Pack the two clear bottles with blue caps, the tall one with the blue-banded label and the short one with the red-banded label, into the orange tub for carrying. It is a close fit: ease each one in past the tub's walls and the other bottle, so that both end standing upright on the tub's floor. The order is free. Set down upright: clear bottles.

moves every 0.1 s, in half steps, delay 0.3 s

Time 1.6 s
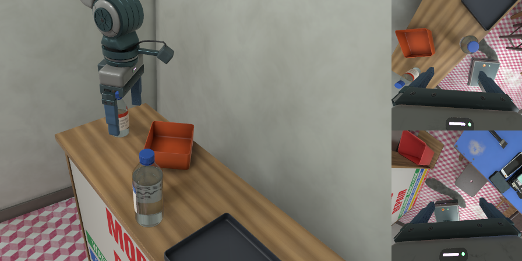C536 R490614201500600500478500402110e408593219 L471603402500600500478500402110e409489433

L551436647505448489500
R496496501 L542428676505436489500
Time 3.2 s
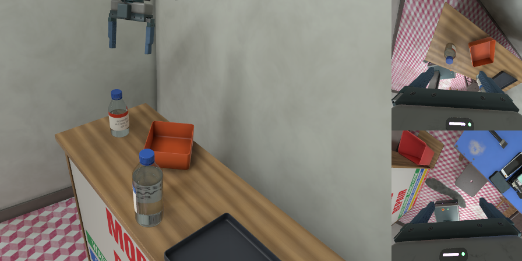C536 R490614201500600500478500402110e408593219 L458601481493595468593494463110e384541452

L484508488
hold
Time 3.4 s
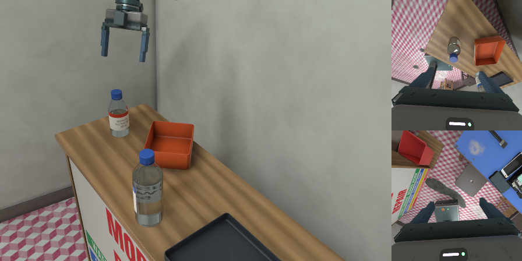C536 R490614201500600500478500402110e408593219 L454607480491590457596497473110e385548450

hold
hold
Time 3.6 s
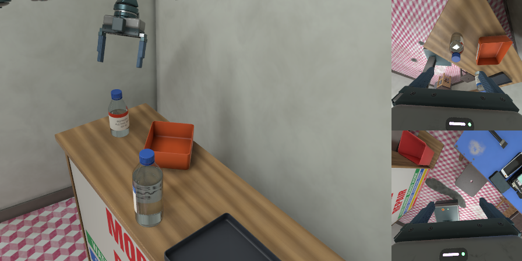C536 R490614201500600500478500402110e408593219 L452610479489587452597499477110e386551449

hold
hold
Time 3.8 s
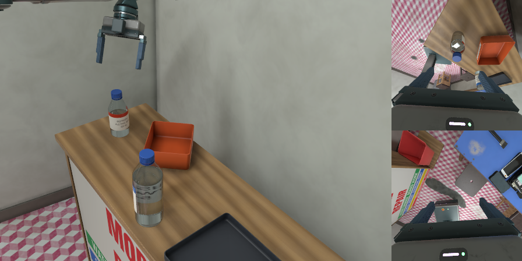C536 R490614201500600500478500402110e408593219 L451611478489586451598500478110e386552449

hold
L496504497500500498460
L495514493500500498460
L493534489500500500460
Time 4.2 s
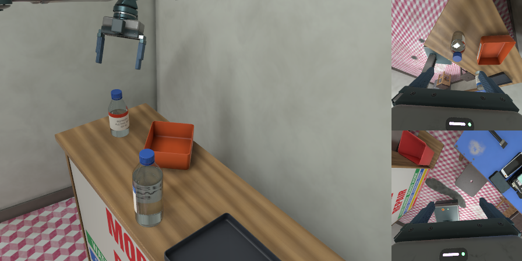C536 R490614201500600500478500402110e408593219 L451611478489587451598500478110e386552449

L492552485
L492566481500500500475
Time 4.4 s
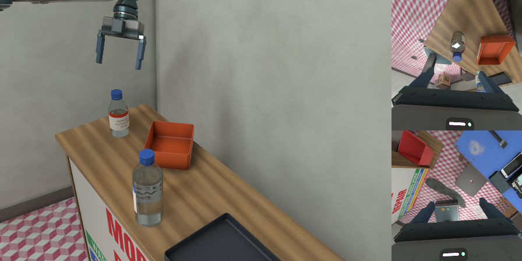C536 R490614201500600500478500402110e408593219 L451611478489587451598500478110e386552449

L491574475
L488572469
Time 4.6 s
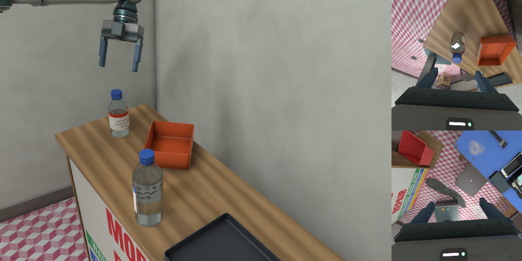C536 R490614201500600500478500402110e408593219 L451614478489586451598500478080e386553449

L488566465
L488550471502500498500
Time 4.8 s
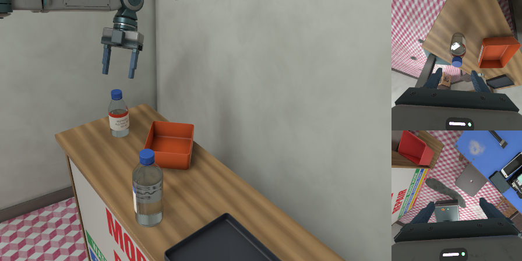C536 R490614201500600500478500402110e408593219 L451618477489586451598500478070e386556448

L491534477
L492516487
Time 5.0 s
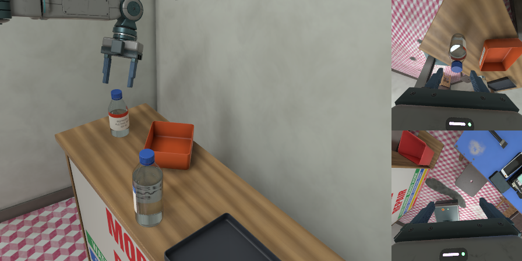C536 R490614201500600500478500402110e408593219 L450624475489586451598500478066e385559447

hold
hold
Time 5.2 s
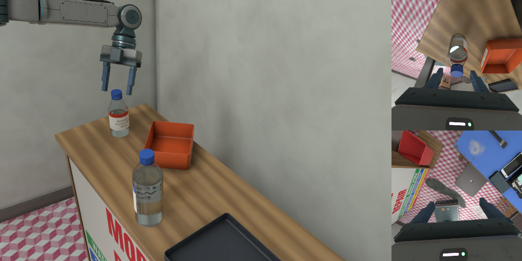C536 R490614201500600500478500402110e408593219 L449630472489587451598500478066e384561447

L498496496
hold
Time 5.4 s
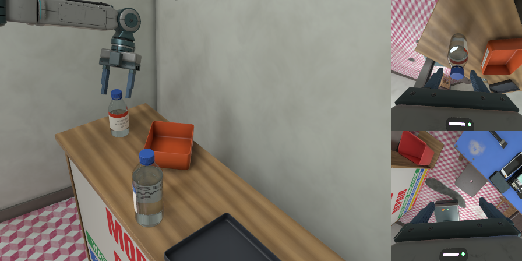C536 R490614201500600500478500402110e408593219 L449632471489587451598500478066e383561447

hold
hold
hold
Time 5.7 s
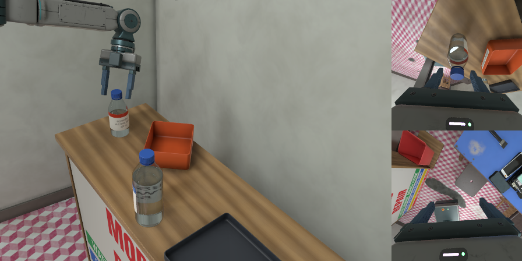C536 R490614201500600500478500402110e408593219 L449632471489587451598499478066e382561447

L493494495
L493492495
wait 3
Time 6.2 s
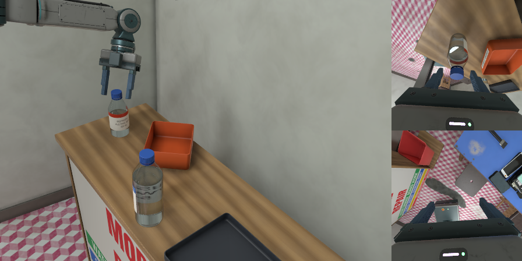C536 R490614201500600500478500402110e408593219 L449632471490587451598499478066e382561447

L496496497
hold
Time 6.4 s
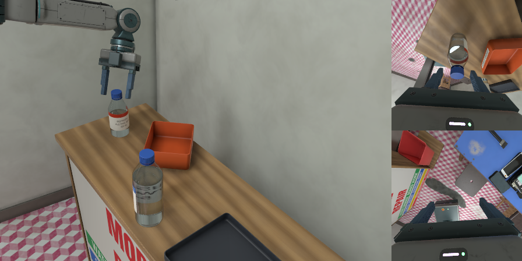C536 R490614201500600500478500402110e408593219 L449632471490587451598499478066e382560448

L496496497500500500460
L496496497500500500460
L496496497500500500460
hold
L496496497500500500460
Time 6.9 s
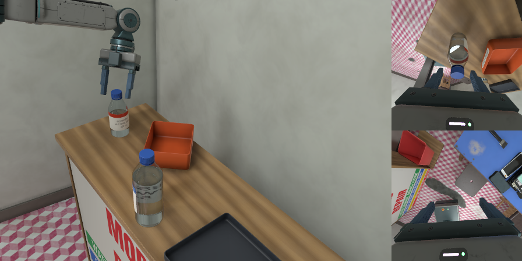C536 R490614201500600500478500402110e408593219 L449632471490587451598499478066e382560448

L496496497500500500468
hold
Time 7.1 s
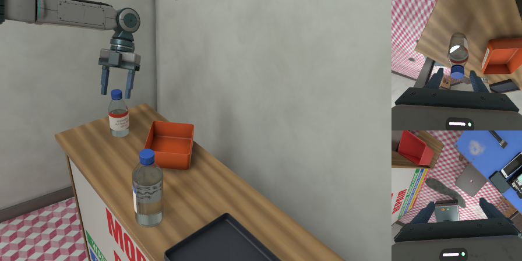C536 R490614201500600500478500402110e408593219 L449631471489587451598500478053e382560448

hold
hold
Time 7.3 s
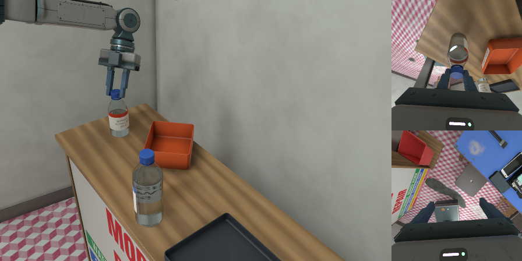C536 R490614201500600500478500402110e408593219 L449632470489587451598500478031e382560448

L496490499
L498482498
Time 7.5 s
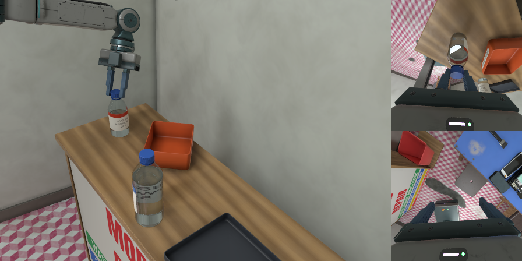C536 R490614201500600500478500402110e408593219 L449632470489587451598500478030e382560448

L503466496500498500500
L513450492500494500500
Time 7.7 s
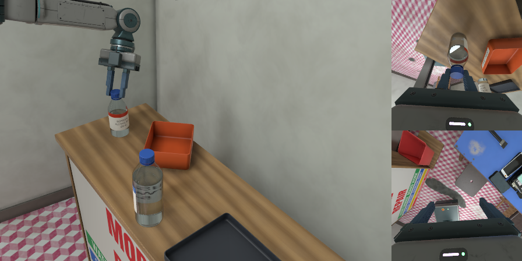C536 R490614201500600500478500402110e408593219 L449632470489587451598500478030e382560448

L529430486500488500500
L544418482500478500500
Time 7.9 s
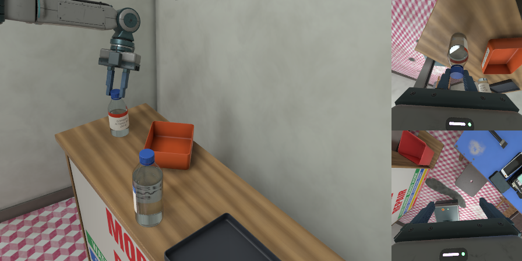C536 R490614201500600500478500402110e408593219 L449631471489587451598500478030e382560448

L563414476500470500500
L581418470500462500500
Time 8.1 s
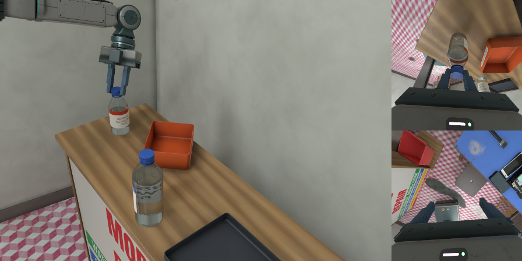C536 R490614201500600500478500402110e408593219 L450628470490587451598500479030e382558448

L596434466500456498500
L608454462500454498500
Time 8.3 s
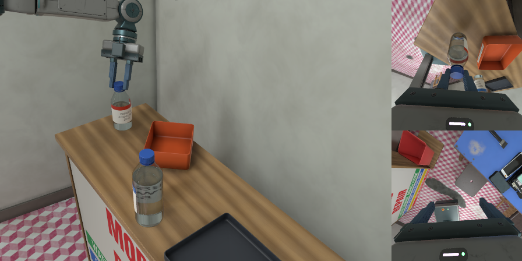C536 R490614201500600500478500402110e408593219 L453623469492587451599500483030e382555449

L610474462500456498500
L610486462500460500500
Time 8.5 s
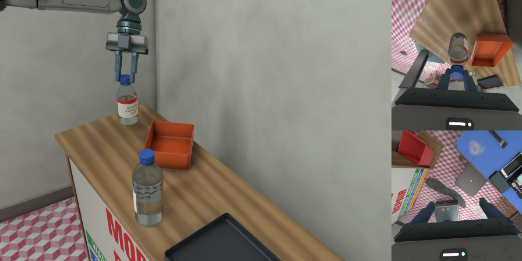C536 R490614201500600500478500402110e408593219 L459616468496587450600500493030e384553449

L596498466500466500500
L581506470500474500500
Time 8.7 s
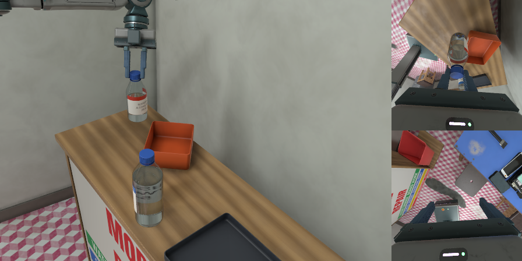C536 R490614201500600500478500402110e408593219 L467612465502587450600500505030e387555448

L556514477500482500500
L530514484500488498500
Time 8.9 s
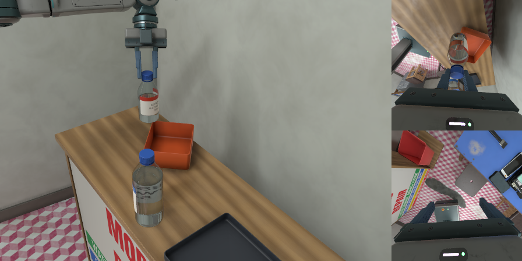C536 R490614201500600500478500402110e408593219 L476611462508587451599500517030e393560444

L511510493
hold
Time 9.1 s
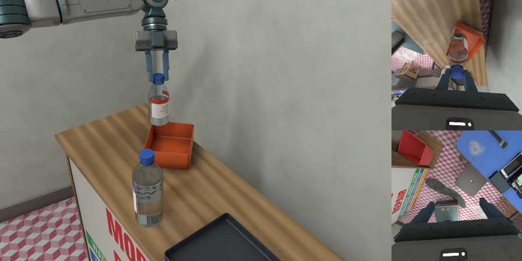C536 R490614201500600500478500402110e408593219 L482611460511587451597501523030e398563440

hold
hold
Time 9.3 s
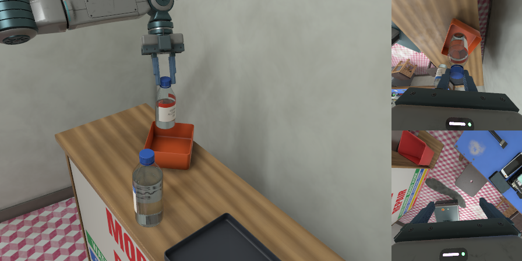C536 R491614201500600500478500402110e408593219 L488613458514587452596501529030e402565438

L498496496
hold
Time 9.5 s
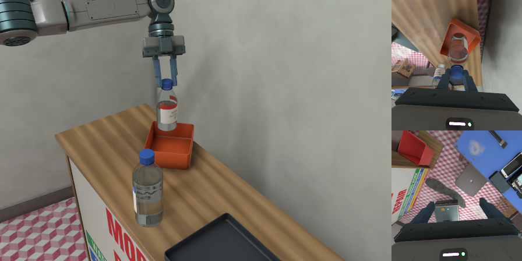C536 R490614201500600500478500402110e408593219 L488614458515586452595500530030e402566438

L498496496
L497500494
